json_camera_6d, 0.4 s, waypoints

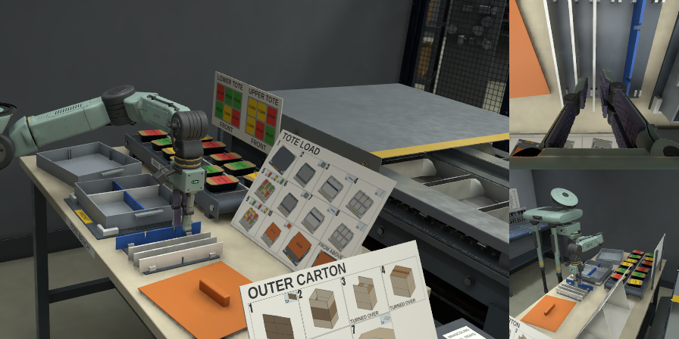R -173 127 1505, -9 94 34, -55 -33 76, 18. Base. Camera 1549, 9 -94 -34
{"arm": {"position": [-0.173, 0.127, 1.505], "rotation": [-0.828, 0.120, -0.548, -0.553, -0.332, 0.764], "gripper": 0.018}, "base": [0.000, 0.000, 0.000]}

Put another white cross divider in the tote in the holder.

{"arm": {"position": [-0.176, 0.168, 1.520], "rotation": [-0.833, 0.117, -0.541, -0.546, -0.332, 0.769], "gripper": 0.018}, "base": [0.000, 0.000, 0.000]}
